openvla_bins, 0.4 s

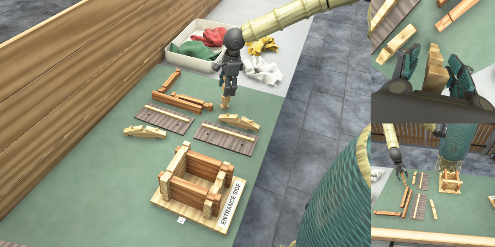R 183 -158 1240, -2 72 70, -18 -69 70, 62. Base. Camera 880, -1 -71 -70

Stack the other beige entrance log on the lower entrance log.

132 131 132 113 71 185 141 128 128 128
